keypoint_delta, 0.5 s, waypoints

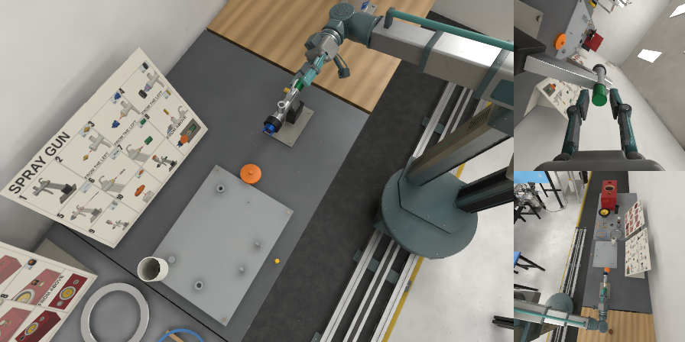R 114 692 473, -53 0 -85, 49 -81 -30, 35. Base. Camera 856, 0 95 32, 100 0 0

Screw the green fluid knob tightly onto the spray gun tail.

R500499500481445512517560489 B501500500
